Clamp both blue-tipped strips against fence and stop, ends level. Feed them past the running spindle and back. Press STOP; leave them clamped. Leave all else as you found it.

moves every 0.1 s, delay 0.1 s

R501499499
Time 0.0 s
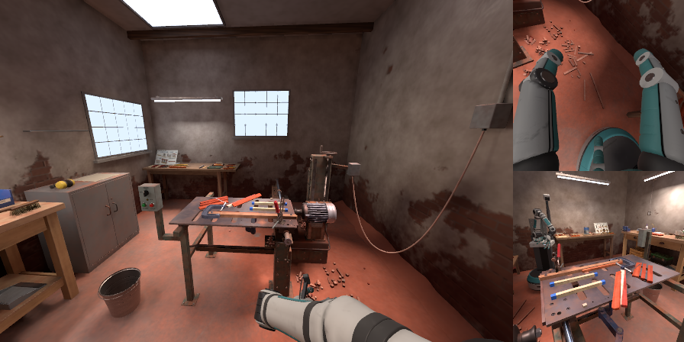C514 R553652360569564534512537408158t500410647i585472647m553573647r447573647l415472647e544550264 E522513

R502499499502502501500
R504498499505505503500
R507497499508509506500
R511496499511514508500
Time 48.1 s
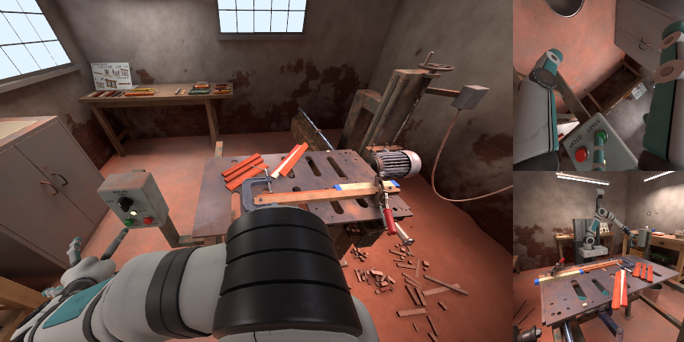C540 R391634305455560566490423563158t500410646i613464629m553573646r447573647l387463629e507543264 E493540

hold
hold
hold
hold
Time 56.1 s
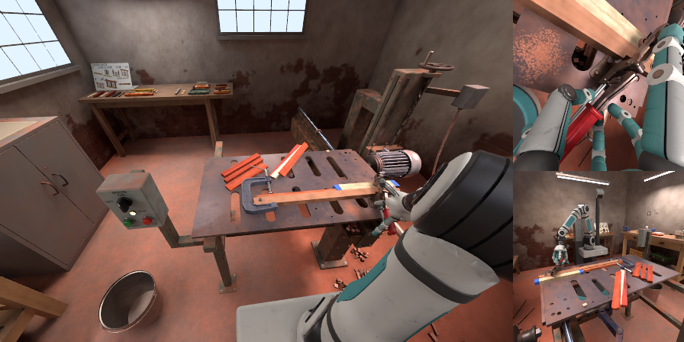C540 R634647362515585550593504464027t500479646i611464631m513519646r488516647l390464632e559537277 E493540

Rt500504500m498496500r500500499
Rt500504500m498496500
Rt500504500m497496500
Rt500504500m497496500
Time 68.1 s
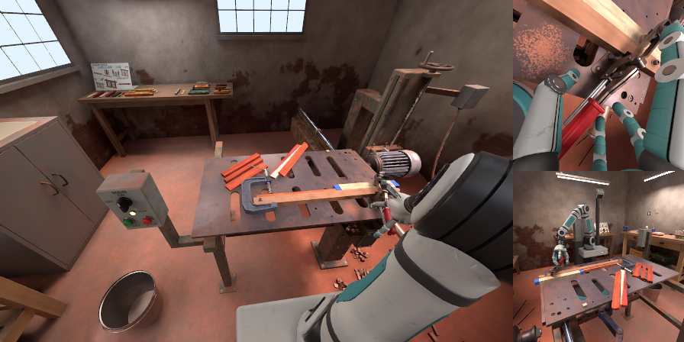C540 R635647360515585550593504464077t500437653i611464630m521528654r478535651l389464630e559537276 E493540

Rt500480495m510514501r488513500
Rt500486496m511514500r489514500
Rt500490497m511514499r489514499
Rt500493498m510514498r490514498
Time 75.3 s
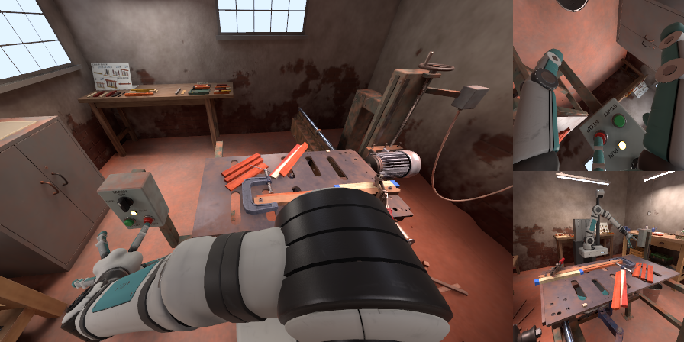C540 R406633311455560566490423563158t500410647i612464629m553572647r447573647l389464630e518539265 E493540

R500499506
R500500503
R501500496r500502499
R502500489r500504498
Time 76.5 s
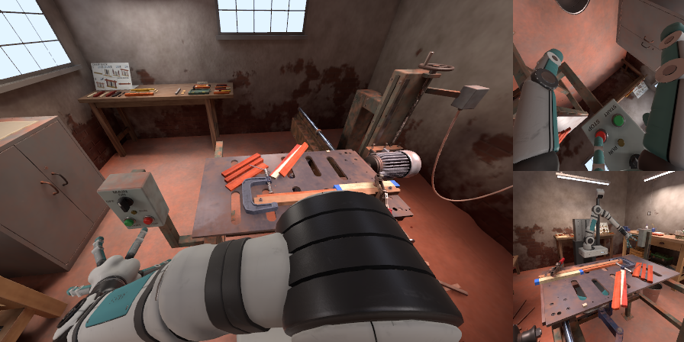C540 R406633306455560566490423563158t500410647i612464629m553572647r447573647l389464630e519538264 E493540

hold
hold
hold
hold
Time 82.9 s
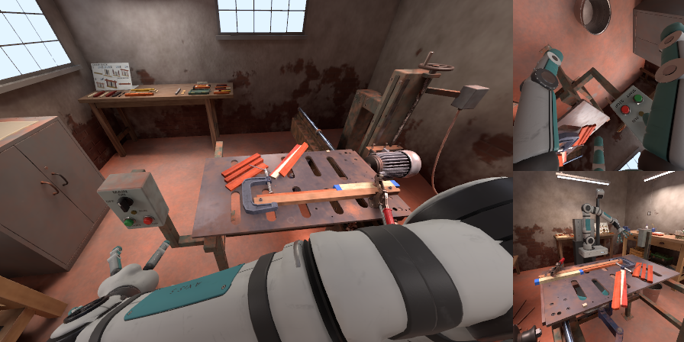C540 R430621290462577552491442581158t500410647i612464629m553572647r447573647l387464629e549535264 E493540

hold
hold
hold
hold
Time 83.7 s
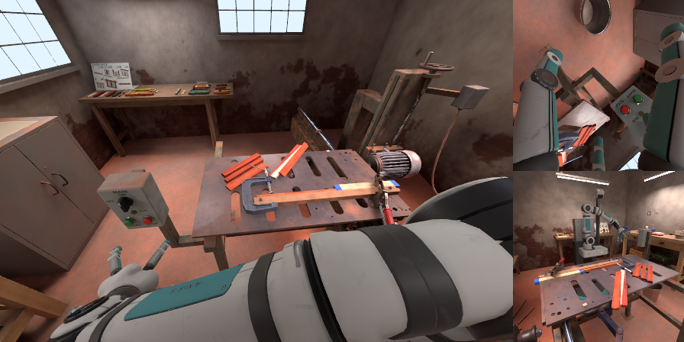C540 R430621290462577552491442581158t500410647i612464629m553572647r447573647l387464629e549535264 E493540

hold
hold
hold
hold
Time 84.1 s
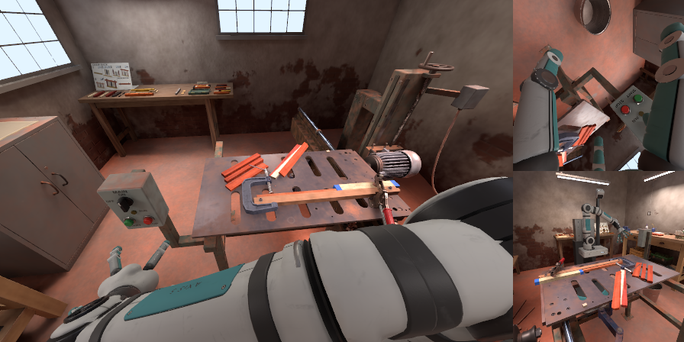C540 R430621290462577552491442581158t500410647i612464629m553572647r447573647l387464629e549535264 E493540

hold
hold
hold
hold
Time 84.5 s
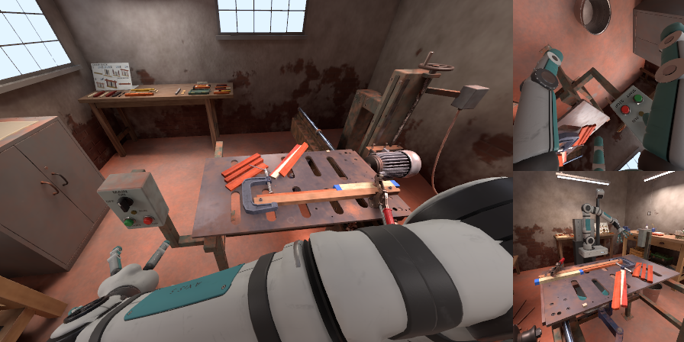C540 R430621290462577552491442581158t500410647i612464629m553572647r447573647l387464629e549535264 E493540

hold
hold
hold
hold
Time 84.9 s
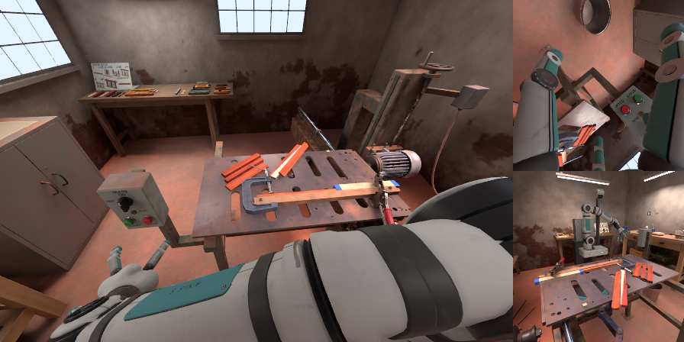C540 R430621290462577552491442581158t500410647i612464629m553572647r447573647l387464629e549535264 E493540

hold
hold
hold
hold
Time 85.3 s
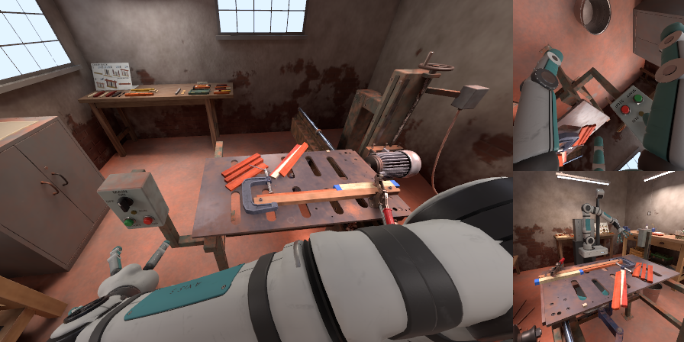C540 R430621290462577552491442581158t500410647i612464629m553572647r447573647l387464629e549535264 E493540

hold
hold
hold
hold
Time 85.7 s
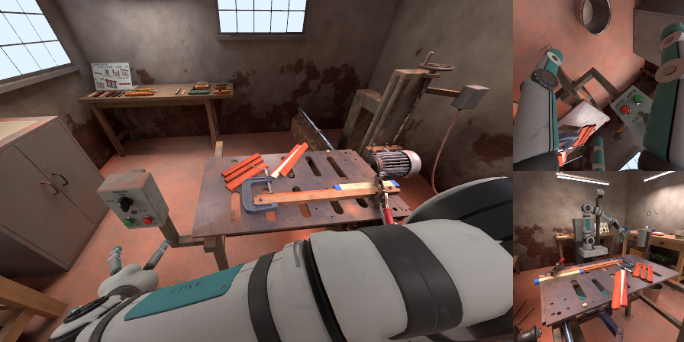C540 R430621290462577552491442581158t500410647i612464629m553572647r447573647l387464629e549535264 E493540

hold
hold
hold
hold
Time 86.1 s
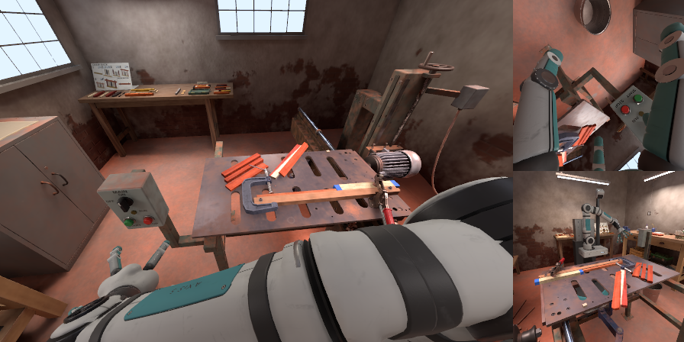C540 R430621290462577552491442581158t500410647i612464629m553572647r447573647l387464629e549535264 E493540

hold
hold
hold
hold
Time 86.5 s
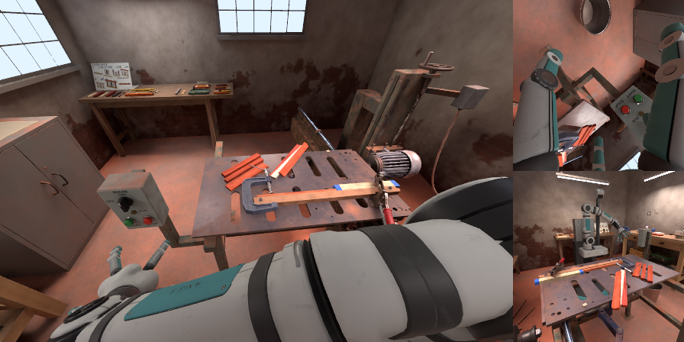C540 R430621290462577552491442581158t500410647i612464629m553572647r447573647l387464629e549535264 E493540

hold
hold
hold
hold
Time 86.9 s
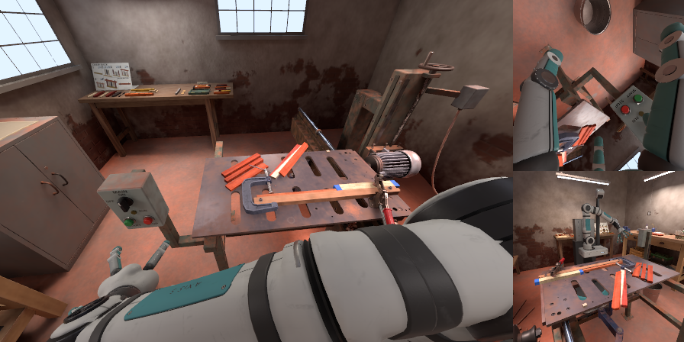C540 R430621290462577552491442581158t500410647i612464629m553572647r447573647l387464629e549535264 E493540

hold
hold
hold
hold
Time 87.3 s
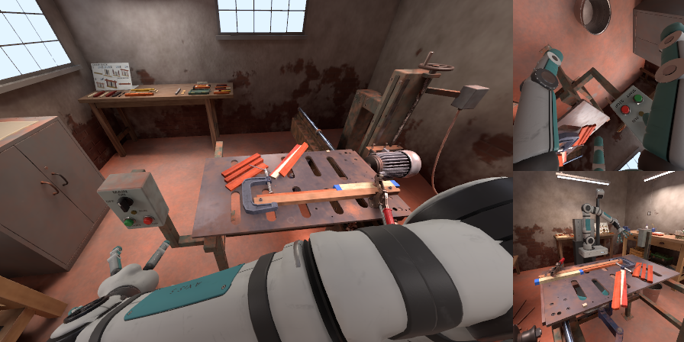C540 R430621290462577552491442581158t500410647i612464629m553572647r447573647l387464629e549535264 E493540

hold
hold
hold
hold
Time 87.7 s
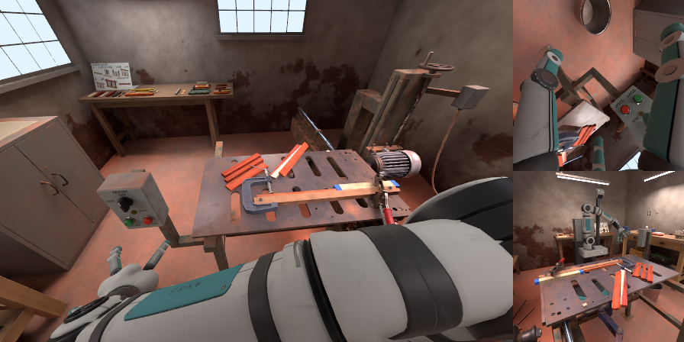C540 R430621290462577552491442581158t500410647i612464629m553572647r447573647l387464629e549535264 E493540

hold
hold
hold
hold
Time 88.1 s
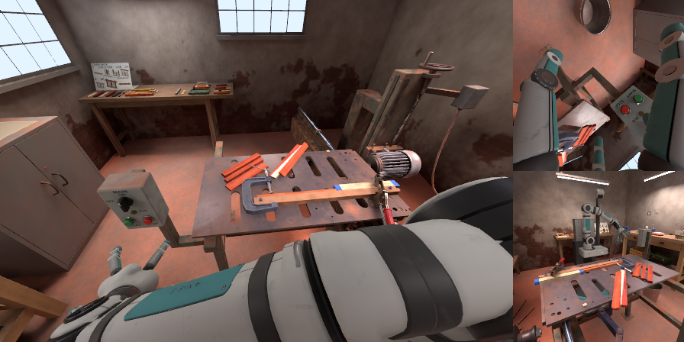C540 R430621290462577552491442581158t500410647i612464629m553572647r447573647l387464629e549535264 E493540

hold
hold
hold
hold
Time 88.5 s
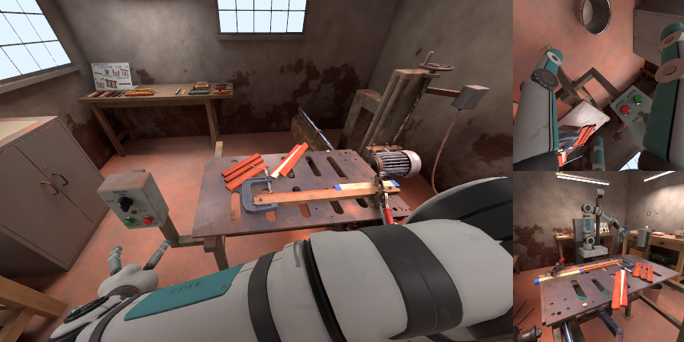C540 R430621290462577552491442581158t500410647i612464629m553572647r447573647l387464629e549535264 E493540

hold
hold
hold
hold
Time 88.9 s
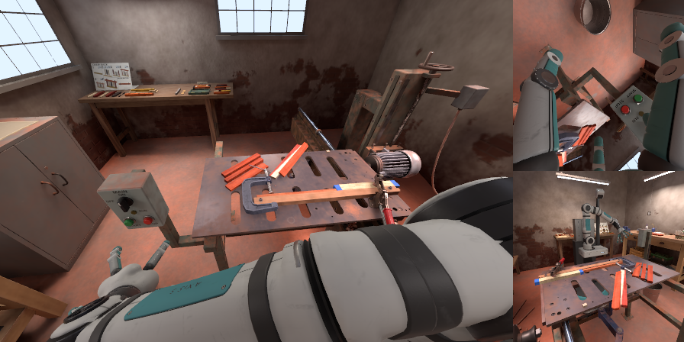C540 R430621290462577552491442581158t500410647i612464629m553572647r447573647l387464629e549535264 E493540

hold
hold
hold
hold
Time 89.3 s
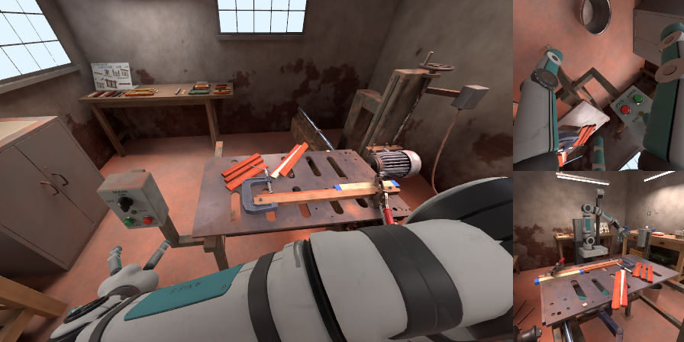C540 R430621290462577552491442581158t500410647i612464629m553572647r447573647l387464629e549535264 E493540

hold
hold
hold
hold
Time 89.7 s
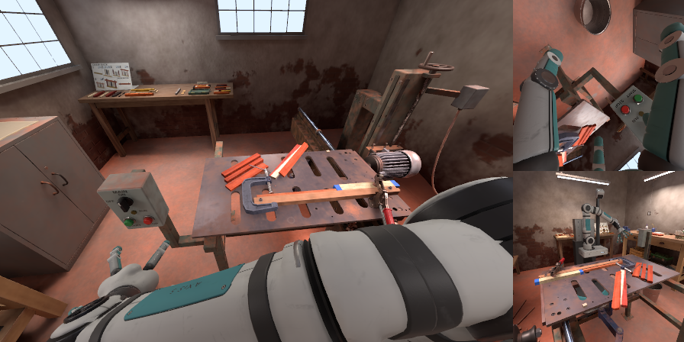C540 R430621290462577552491442581158t500410647i612464629m553572647r447573647l387464629e549535264 E493540

hold
hold
hold
hold
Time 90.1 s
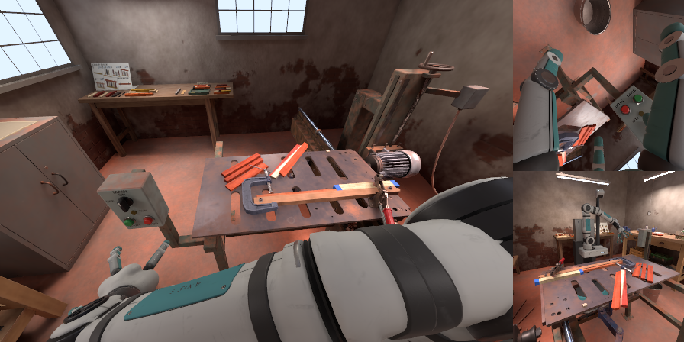C540 R430621290462577552491442581158t500410647i612464629m553572647r447573647l387464629e549535264 E493540

hold
hold
hold
hold
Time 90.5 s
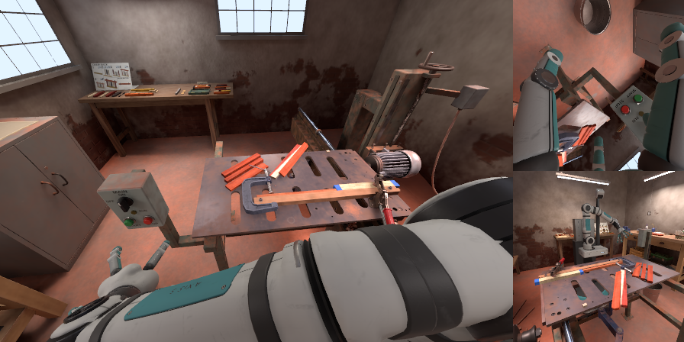C540 R430621290462577552491442581158t500410647i612464629m553572647r447573647l387464629e549535264 E493540

hold
hold
hold
hold
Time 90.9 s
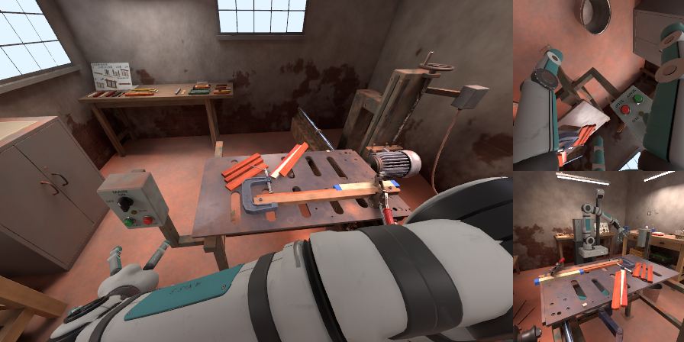C540 R430621290462577552491442581158t500410647i612464629m553572647r447573647l387464629e549535264 E493540

done
